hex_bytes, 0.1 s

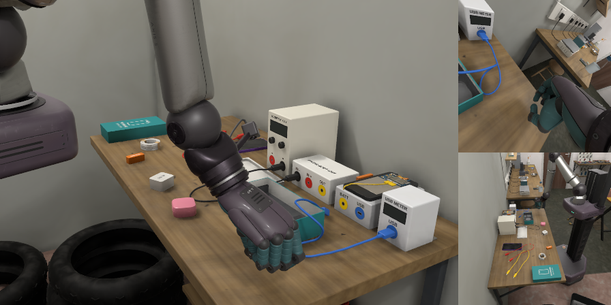R 60 375 530, 4 100 7, 81 1 -59, 0, tips 17 36 107, 19 56 108, 6 43 71, -10 41 63, -22 40 57. Base. Camera 408, 0 35 94, 100 0 0

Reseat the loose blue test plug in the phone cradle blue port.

8927F374C825817742DCF80080080080080080080080080080D7FE8038027FC816800800800
